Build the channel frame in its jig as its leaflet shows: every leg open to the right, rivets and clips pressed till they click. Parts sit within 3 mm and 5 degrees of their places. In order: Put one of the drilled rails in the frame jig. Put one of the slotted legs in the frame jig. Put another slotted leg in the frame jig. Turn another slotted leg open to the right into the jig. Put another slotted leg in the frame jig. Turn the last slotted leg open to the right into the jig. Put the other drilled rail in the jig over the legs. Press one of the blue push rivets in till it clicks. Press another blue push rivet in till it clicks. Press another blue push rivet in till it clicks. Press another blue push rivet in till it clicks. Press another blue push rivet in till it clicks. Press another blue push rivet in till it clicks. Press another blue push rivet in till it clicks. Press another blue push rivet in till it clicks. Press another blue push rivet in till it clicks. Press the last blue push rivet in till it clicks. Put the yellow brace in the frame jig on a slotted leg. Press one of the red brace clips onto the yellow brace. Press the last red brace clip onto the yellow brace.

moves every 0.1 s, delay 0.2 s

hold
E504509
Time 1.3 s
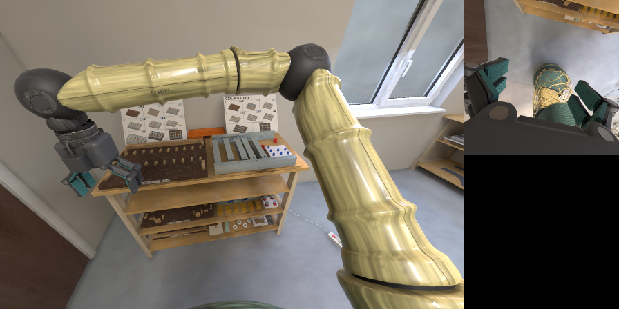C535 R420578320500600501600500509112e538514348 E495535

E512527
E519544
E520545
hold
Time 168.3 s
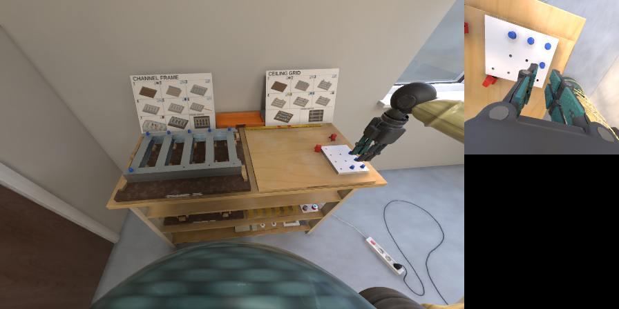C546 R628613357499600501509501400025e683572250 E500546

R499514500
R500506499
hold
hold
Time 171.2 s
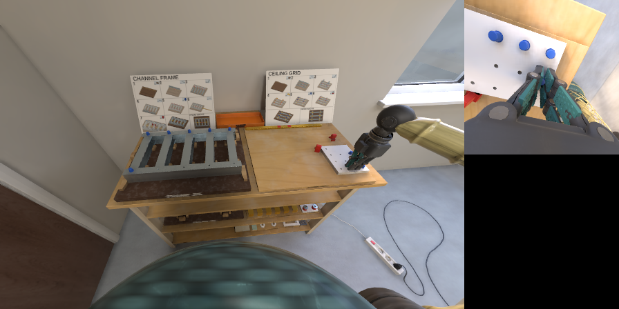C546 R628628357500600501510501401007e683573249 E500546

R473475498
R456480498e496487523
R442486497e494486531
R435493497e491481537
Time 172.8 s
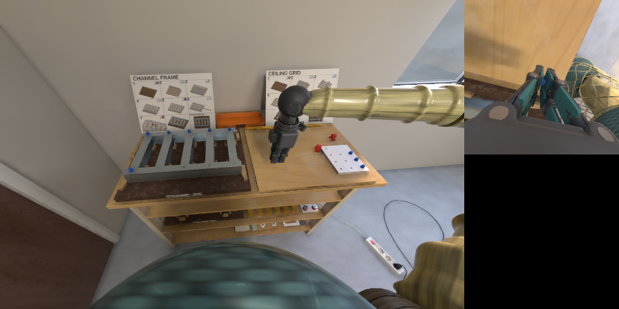C546 R534612351501600501510500401006e646539318 E500546

R434498497e442484541
R433497497e439486538
R433498496e437490535
R433498497e437491531
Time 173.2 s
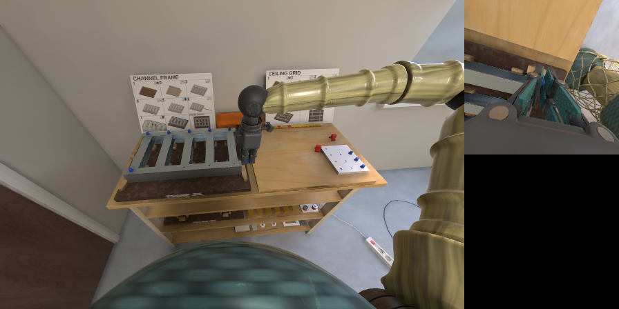C546 R505611350500600500510500401006e620531337 E500546

R433498497e435491526
R433498496e435493522
R433497496e435494518
R434497497e435497515
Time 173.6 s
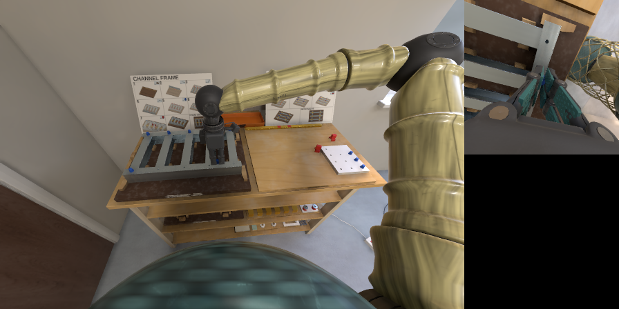C546 R476610348500600500510500401006e591527349 E500546

R434498497e436499512
R436498497e437500508
R439498497e442501504
R449500498
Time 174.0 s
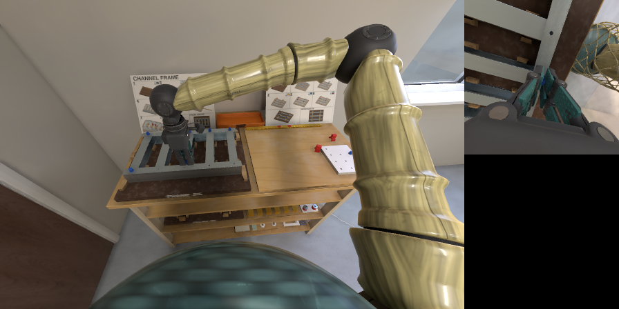C546 R448609346500600500510500401006e562526354 E500546

R461502499
R474504499
R485506499
R493504500
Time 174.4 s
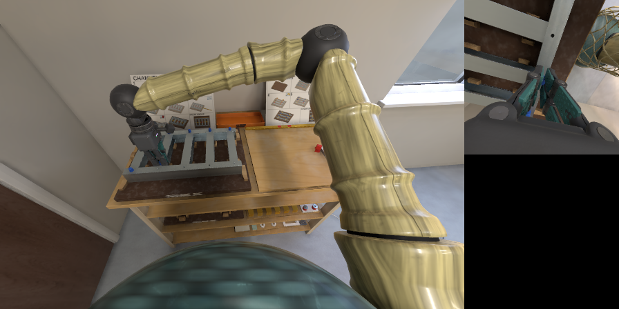C546 R428609345500600500510500401006e545527354 E500546

R498502501
hold
hold
hold
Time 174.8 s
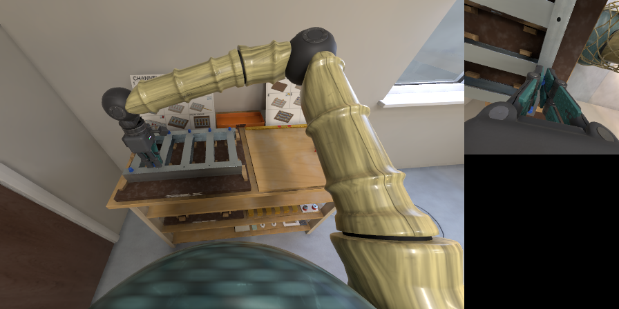C546 R425611345499600501510501401006e543528354 E500546

hold
hold
R501500500
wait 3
R499501500
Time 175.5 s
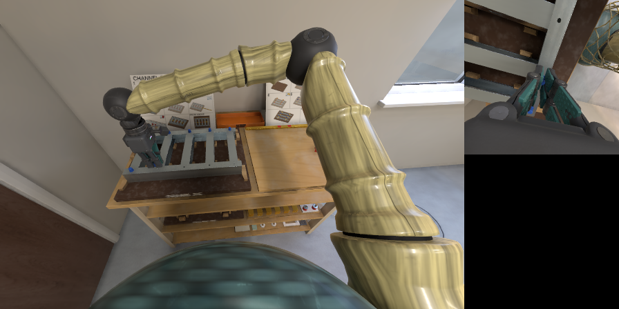C546 R425611345499600501510501401006e544528354 E500546

R499503500
R500505500
R500506500
R500506500
R500505500
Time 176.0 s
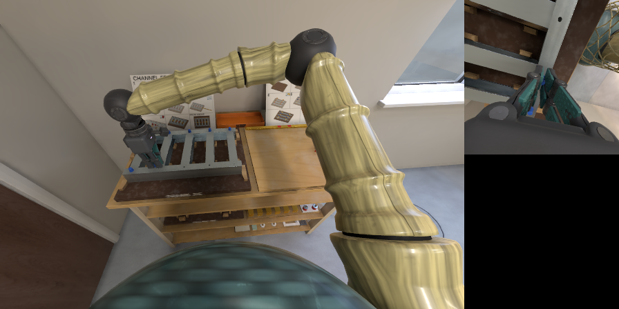C546 R425612345499600501510501401006e543529355 E500546

R500505500
R500505500
R500506500
R500506500
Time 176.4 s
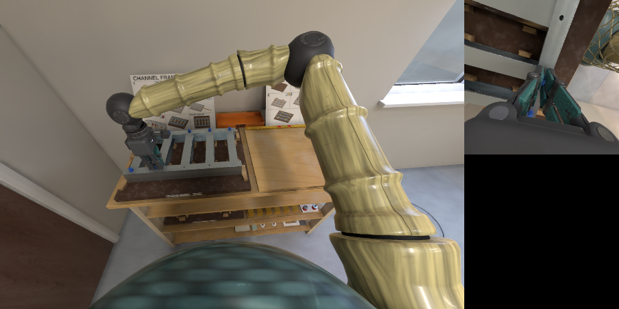C546 R425615345499600501510501401006e543530355 E500546

R500506500
R500508500
R500510500
hold
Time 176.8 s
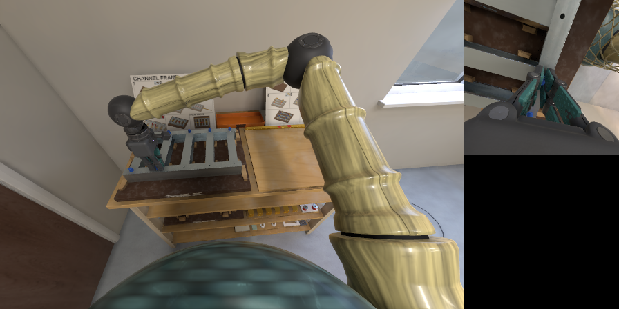C546 R425616345499600501510501401006e542530356 E500546

R500506501
R500504501
R500501501
R500500500
hold
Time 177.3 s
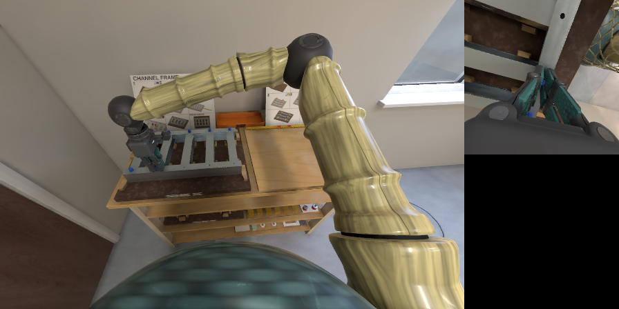C546 R425616345499600500510500401006e543530355 E500546

hold
R500499501500500500519
hold
hold
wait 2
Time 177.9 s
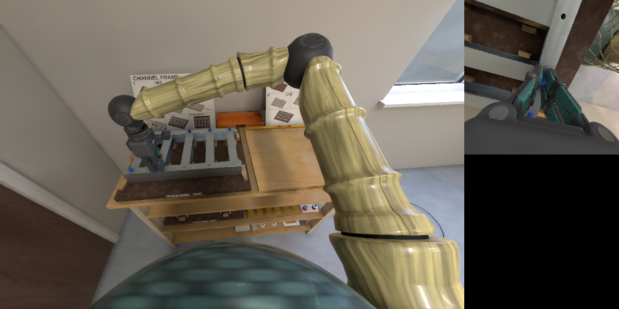C546 R425616345499600500510501401024e543530355 E500546

hold
R500495499
R501486499
R509480501
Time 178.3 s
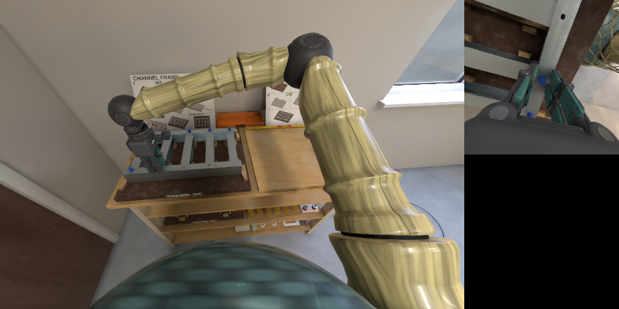C546 R425615345499600500510501401025e543530355 E500546

R524482504
R540487507
R554493509
R562497510
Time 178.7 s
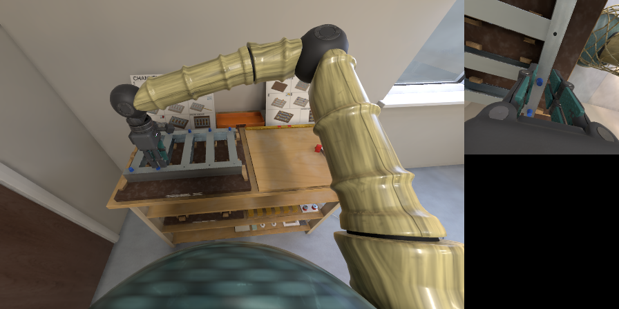C546 R435608347499600501510501401025e554526354 E500546

R565499510
R566499510e565505490
R566499510e564507487
R566500510e563506482
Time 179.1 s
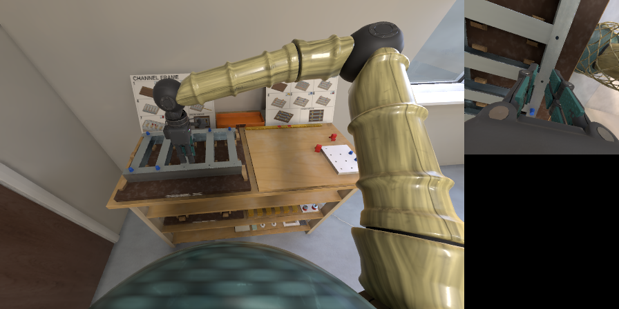C546 R463607351499600501510501401025e583526351 E500546

R565500510e562506478
R565500511e561509475
R565500511e560511472
R566500510e557512469
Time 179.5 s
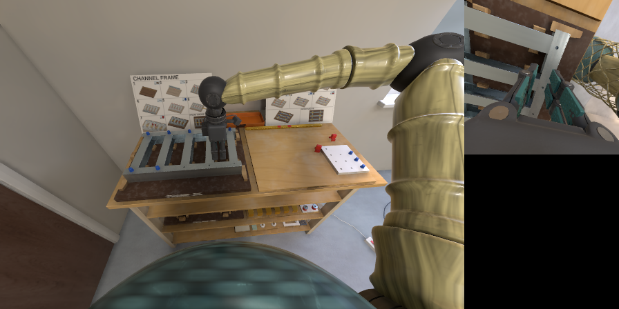C546 R492607356498600501510501401025e611530341 E500546

R565500510e555512466
R565500510e551514464
R565500511500500498500e549515462
R566500511e546516460
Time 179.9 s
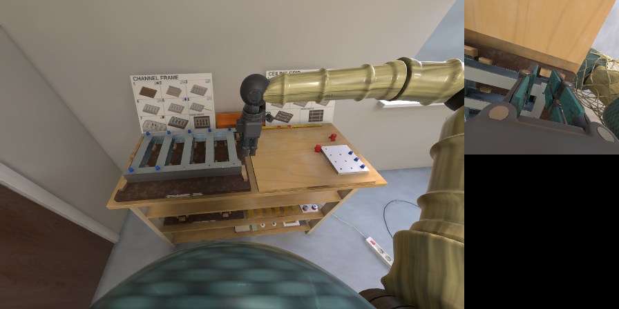C546 R520607360499600501510501401025e636536326 E500546

R566500510e544517458
R565499510e540517458
R565500511e536518458
R565500511500500499500e531518459
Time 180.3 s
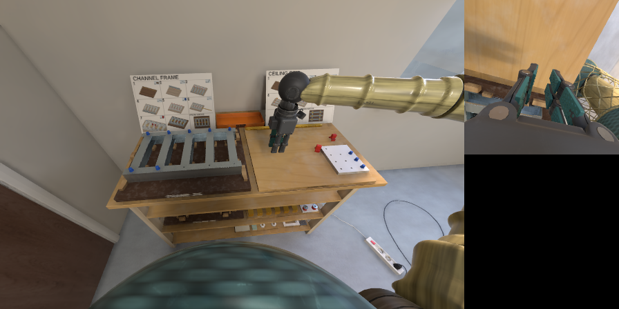C546 R549607365499600501510501401025e656544307 E500546

R565500511e528518460
R565499510e525518461
R565500511
R566500511
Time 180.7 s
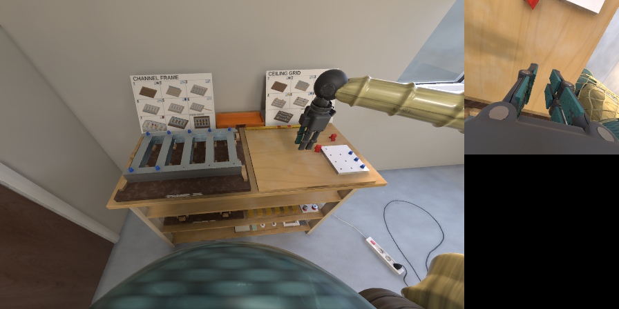C546 R578607370499600501510501401025e669552289 E500546

R566500511
R565500511
R565501511
R563505510
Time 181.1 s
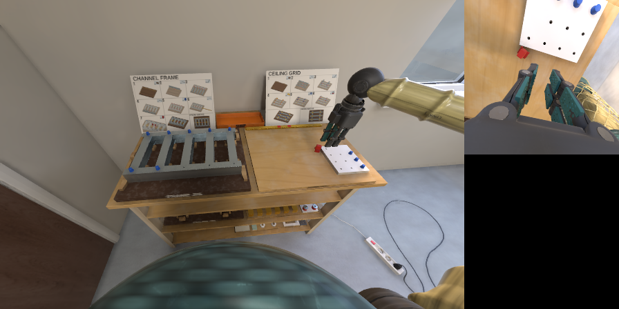C546 R607607374499600501510501401025e676558275 E500546

R559512510
R549518509
R535525506
R521526504
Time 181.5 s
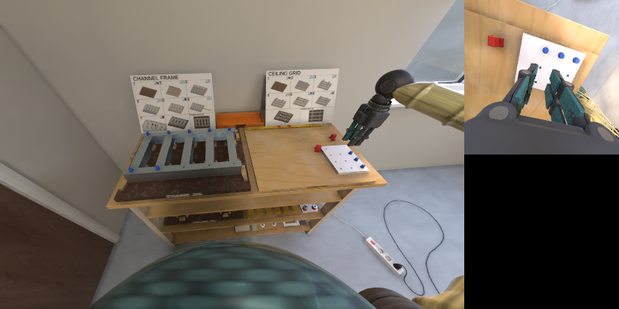C546 R632612378500600501510501401025e679563267 E500546

R510521502
R503514501
R500506500
hold
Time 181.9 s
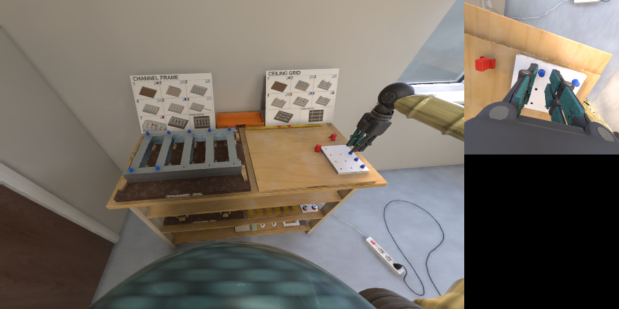C546 R638621379500600501510500401025e679565265 E500546

hold
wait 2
R498499500
hold
hold
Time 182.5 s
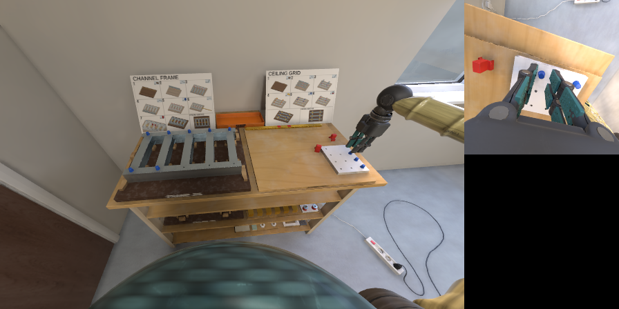C546 R638622379501600501510501401025e679566265 E500546

hold
R499506500
R499513500
R499515499e501507499
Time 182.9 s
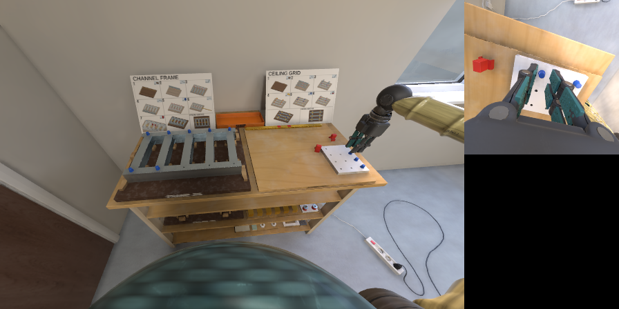C546 R638622380501600501510501401025e680566266 E500546

R499513499
R500508500
hold
hold
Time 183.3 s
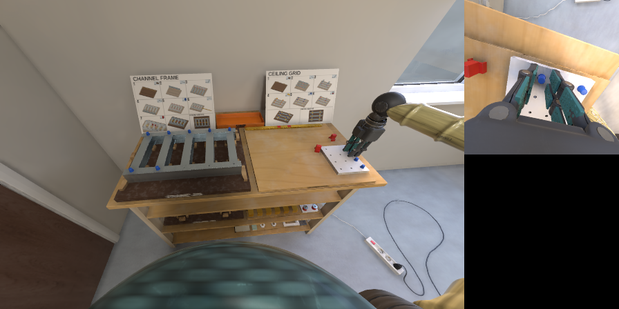C546 R638628379501600501510501401025e680568266 E500546

R499499499500500501475
hold
hold
hold
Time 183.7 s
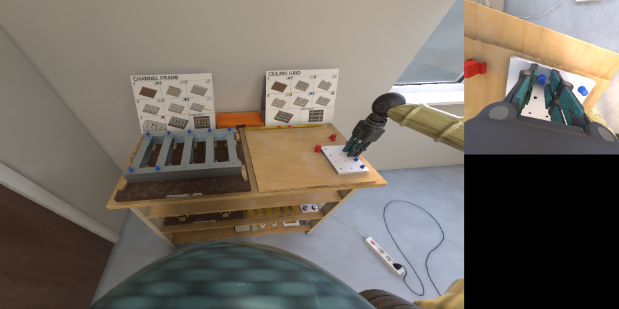C546 R638628379500600501510501401007e680568265 E500546

hold
hold
hold
hold
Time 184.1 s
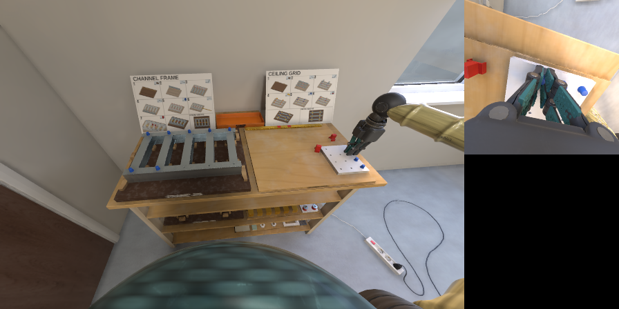C546 R638628379500600501510501401007e680568265 E500546

R499488500
R497476500
R487472498
R473477495
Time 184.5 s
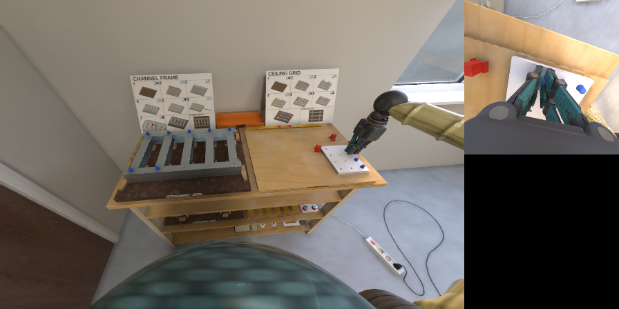C546 R637623379500600501510501401007e679567265 E500546

R456483493
R443488491
R436492490
R434495489
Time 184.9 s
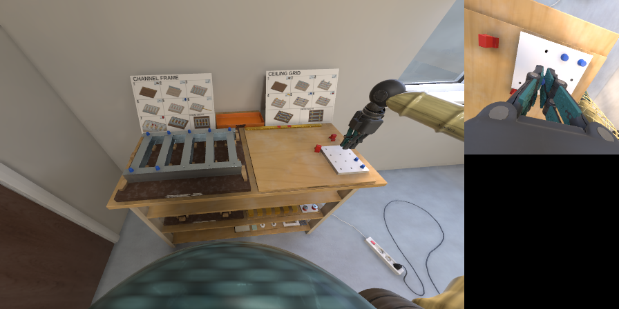C546 R620616376500600501510501401006e678563270 E500546

R434497489e488489529
R434497489e487488530
R434498489e483485534
R434497489e481484536
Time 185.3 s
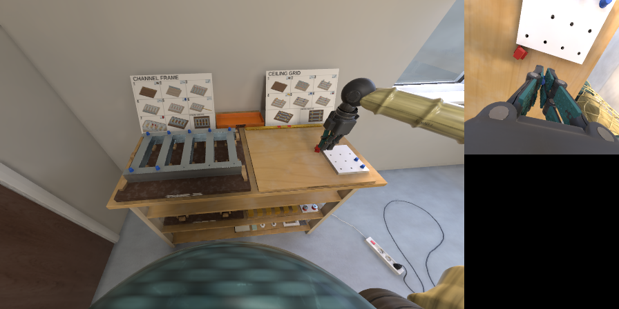C546 R591614371500600501510501401006e673557282 E500546

R434497489500500500500e477485540
R434497489
R433497490
R433497490
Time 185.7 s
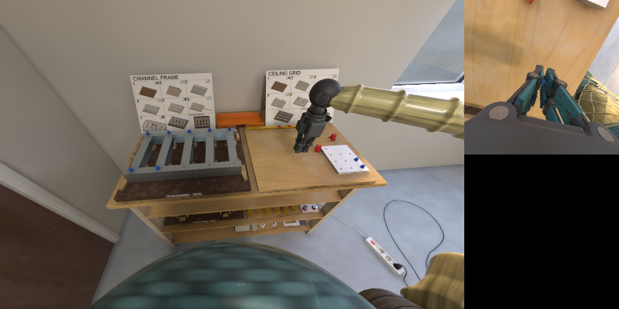C546 R563612366501600501510501401006e663549299 E500546

R433498489
R434498489e459485543
R434497490e456486542
R433497490e451486541
